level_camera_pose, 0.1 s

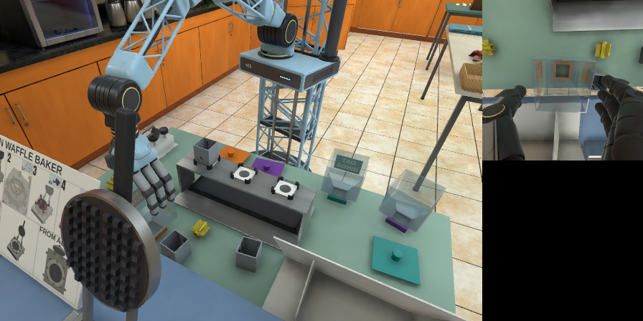R -268 548 576, 0 100 0, 84 0 -54, 137, tips 0 -82 176, 30 80 178, 0 79 178, -30 80 178. Camera 732, 1 61 79, 100 -2 0
R433637394500600500584500446137t500500500i500500500m500500500r500500500

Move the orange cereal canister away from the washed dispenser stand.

R433643394500600500584500446134t500502500i500498500m500499500r500498500
